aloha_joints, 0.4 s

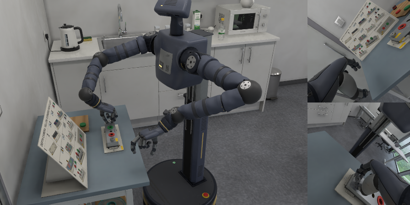R joints 75 21 -96 76 -68 92 63, 447 -82 64, 0 0 -100, -99 16 0, 13, tips 9 35 123, 24 63 125, 5 63 125, -10 40 60, -21 40 54. L joints 21 91 -56 133 1 -34 69, 439 329 122, 34 9 -94, -89 36 -29, 66, tips 15 -6 125, 24 -87 125, 7 -87 125, -10 -40 66, -21 -39 59. Torso joints 744. Base. Camera 873 1213 897, -43 -77 -48, -87 50 -2
[0.368, 1.582, -0.972, 2.317, 0.024, -0.598, 1.207, 0.68, 0.015, -0.006, 0.125, 0.024, -0.087, 0.125, 0.007, -0.087, 0.125, -0.010, -0.040, 0.066, -0.021, -0.039, 0.059, 1.306, 0.365, -1.678, 1.326, -1.183, 1.608, 1.095, 0.13, 0.009, 0.035, 0.123, 0.024, 0.063, 0.125, 0.005, 0.063, 0.125, -0.010, 0.040, 0.060, -0.021, 0.040, 0.054, 0.744, 0.000, 0.000, 0.000]

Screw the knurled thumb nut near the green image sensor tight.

[0.367, 1.583, -0.973, 2.317, 0.020, -0.597, 1.210, 0.69, 0.015, -0.006, 0.125, 0.024, -0.086, 0.125, 0.007, -0.087, 0.125, -0.010, -0.040, 0.066, -0.021, -0.039, 0.059, 1.294, 0.418, -1.657, 1.368, -1.164, 1.527, 1.224, 0.00, 0.021, 0.061, 0.113, 0.021, 0.050, 0.121, 0.005, 0.050, 0.119, -0.010, 0.041, 0.056, -0.021, 0.041, 0.051, 0.744, 0.000, 0.000, 0.000]
